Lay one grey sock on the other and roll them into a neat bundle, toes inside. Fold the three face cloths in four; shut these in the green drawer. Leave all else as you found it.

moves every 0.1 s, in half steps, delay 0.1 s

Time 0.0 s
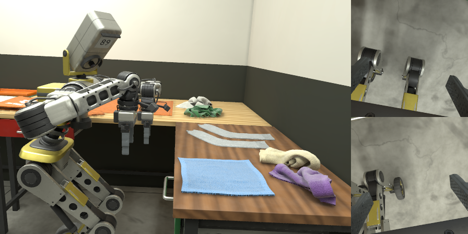C513 R464581474500600500504500400110e410550432 L472598552500600500504500400110e471550624

hold
E510497
E534491
E568483
E598475
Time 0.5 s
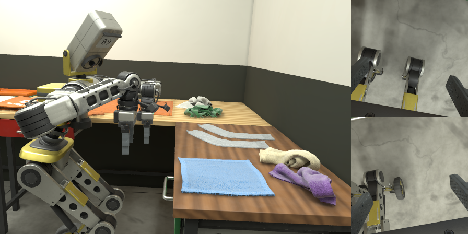C513 R464581474500600500504500400110e410550432 L472598552500600500504500400110e471550624

E616470
E616470
E599474
E566483
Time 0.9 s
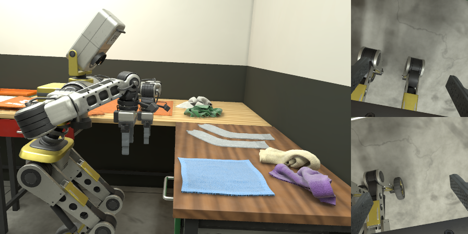C513 R464581474500600500504500400110e410550432 L472598552500600500504500400110e471550624

hold
hold
hold
hold
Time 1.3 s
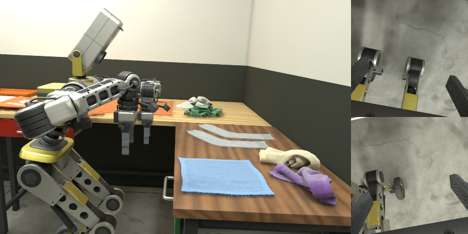C513 R464581474500600500504500400110e410550432 L472598552500600500504500400110e471550624

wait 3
R500496500 L500496500
R500488500e500488500 L500488500e500488500
R500476500e500476500 L500476500e500476500
R500466500e500466500 L500466500e500466500
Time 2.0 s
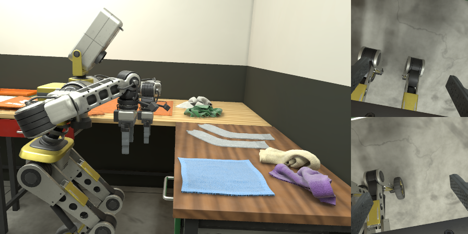C513 R464580474500600500504500400110e410548432 L472597552500600500504500400110e471549624

R500458500e500458500 L500460500e500460500
R500452500e500452500 L500452500e500454500
R500450500e500450500 L500448500e500452500
R500452500e500452500 L500450500e500454500
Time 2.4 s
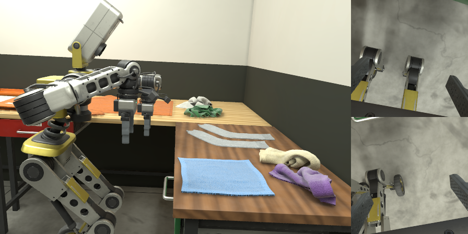C513 R464570474500600500504500400110e410539432 L472587552500600500504500400110e471540624

R500454500e500452500 L500454500e500454500
R500456500e500456500 L500456500e500456500
R500456500e500458500 L500458500e500458500
R500462500e500460500 L500462500e500460500
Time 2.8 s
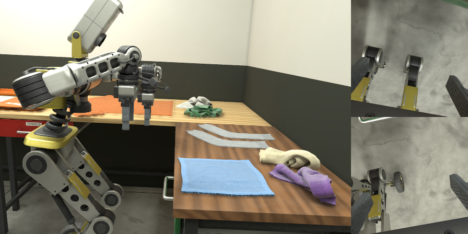C513 R464560474500600500504500400110e410529432 L472577552500600500504500400110e471530624

R500462500e500460500 L500462500e500460500
R500466500e500466500 L500466500e500464500
R500466500e500468500 L500466500e500468500
R500464500e500464500 L500464500e500464500
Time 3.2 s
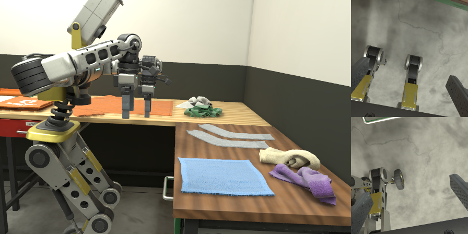C513 R464551474500600500504500400110e410520432 L472568552500600500504500400110e471521624

R500460500e500460500 L500462500e500462500
R500462500e500462500 L500462500e500462500
R500462500e500460500 L500460500e500460500
R500466500e500466500 L500466500e500466500
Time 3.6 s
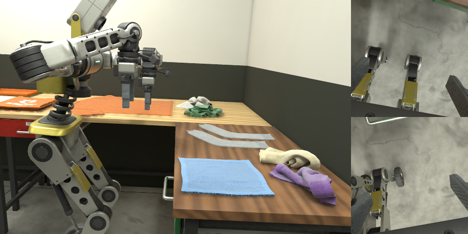C513 R464543474500600500504500400110e410512432 L472560552500600500504500400110e471513624

R500462500e500464500 L500464500e500464500
R500462500e500462500 L500460500e500460500
R500466500e500464500 L500464500e500462500
R500474500e500474500 L500474500e502470500
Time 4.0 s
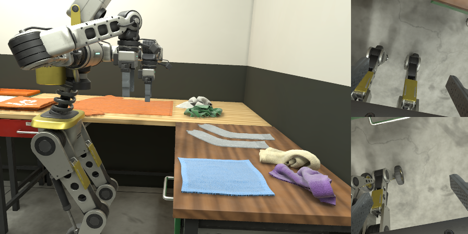C513 R464535474500600500504500400110e410504432 L472551552500600500504500400110e471505624

R500484500e502486500 L500486500e502478500
Re502494500 Le502490500
hold
hold
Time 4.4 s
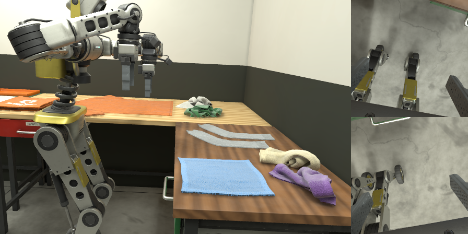C513 R464531474500600500504500400110e410500432 L472548552500600500504500400110e471500624

hold
hold
E495502
E476510
E451520
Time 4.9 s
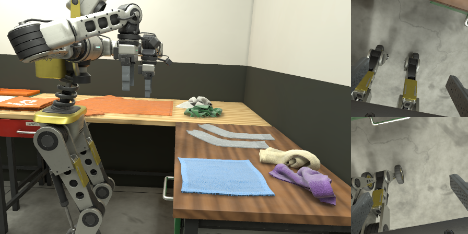C513 R464531474500600500504500400110e410500432 L472548552500600500504500400110e471500624

E435527
E440525
hold
hold
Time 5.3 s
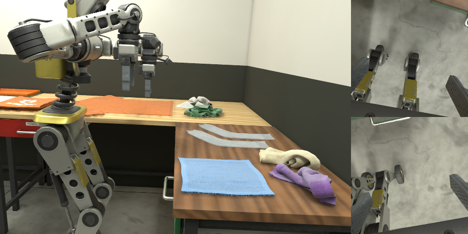C513 R464531474500600500504500400110e410500432 L472548552500600500504500400110e471500624

hold
hold
hold
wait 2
E504500
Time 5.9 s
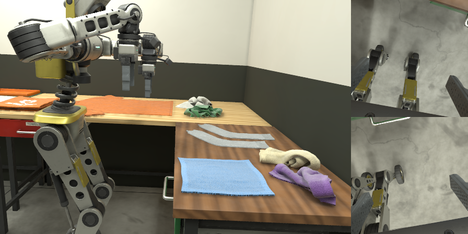C513 R464531474500600500504500400110e410500432 L472548552500600500504500400110e471500624

E524502
E554506
E589509
E617512
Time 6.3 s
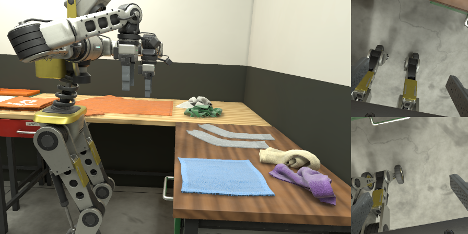C513 R464531474500600500504500400110e410500432 L472548552500600500504500400110e471500624

E634514
E636514
E624513
E600511
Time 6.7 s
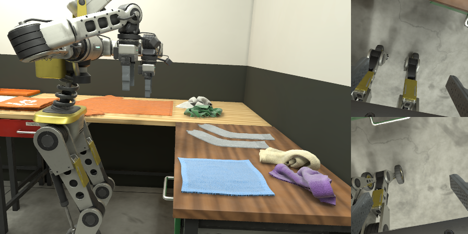C513 R464531474500600500504500400110e410500432 L472548552500600500504500400110e471500624

E565507
hold
hold
hold
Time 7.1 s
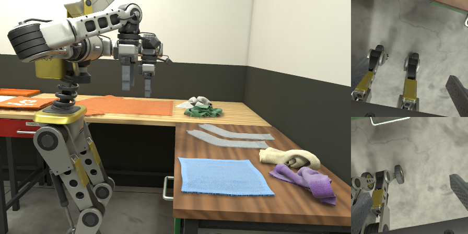C513 R464531474500600500504500400110e410500432 L472548552500600500504500400110e471500624

hold
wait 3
E489504
E465513
E431526
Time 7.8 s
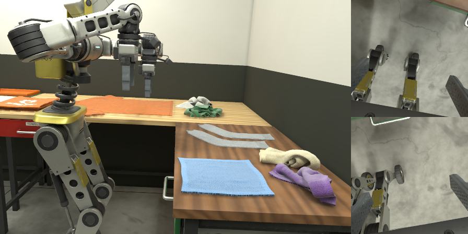C513 R464531474500600500504500400110e410500432 L472548552500600500504500400110e471500624

E399538
E376547
E366551
E370549
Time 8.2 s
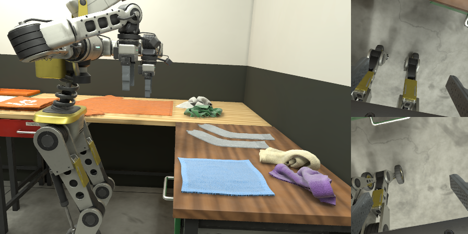C513 R464531474500600500504500400110e410500432 L472548552500600500504500400110e471500624

E389542
E420530
hold
hold
